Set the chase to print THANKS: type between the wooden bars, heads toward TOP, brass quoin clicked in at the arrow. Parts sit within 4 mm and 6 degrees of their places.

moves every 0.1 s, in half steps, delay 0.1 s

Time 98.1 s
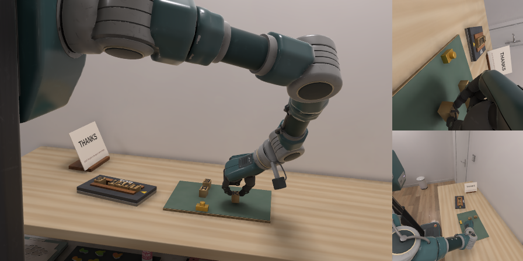C515 R531621541503584554400500507006t515534624i515564625m506544569r490540561l479540555e548525456

R494496500500534498500m500500497r500501497l500500498
R494498500500538500500
R494498500502538500500m500500497r500501498l500501498
R494498499502538500500
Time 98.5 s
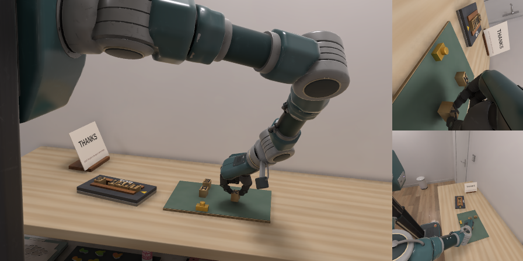C515 R530621541517584551405500532006t515534624i515564625m506544565r490541558l479540553e550523452

R494498500500540500500
R494498500500540500500m500501498r500501499l500501499
R493496502502538500500
R494498500500538500500
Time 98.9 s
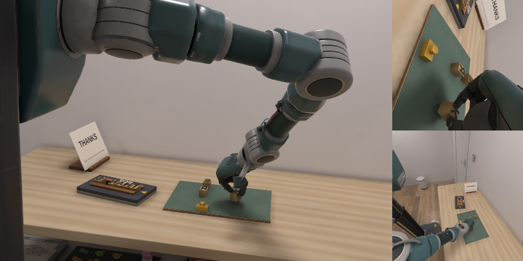C515 R530621541531584545418500557006t515534624i515564625m506544563r490542556l478541551e551523450

R494498500500538500500
R493498502500538498500
R494500500500538498500
R493498502502538500500
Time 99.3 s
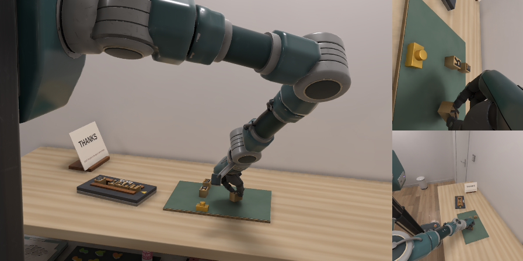C515 R530621541541584535434500575006t515534624i515564625m506545562r490542556l478542551e550524451

R494500500502538500500
R495498503500538498500
R495498503500538498500
R497498503500540500500
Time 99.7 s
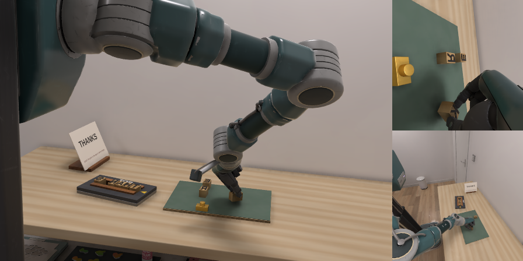C515 R530621542551584521461500592006t515534624i515564625m506545562r490542556l478542551e549527454

R496500501500540500500
R495500503500538498500
R495500503500538498500
R498500501500538500500
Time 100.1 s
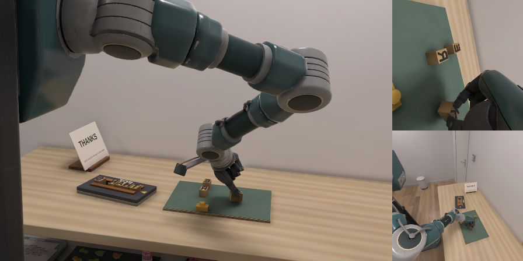C515 R530621542555584506489500599006t515534624i515564625m506545562r490542556l478542551e546531459

R498498501500536500500
R498498501500532500500e482510529
R498500501500526498500
R498500500500518498500
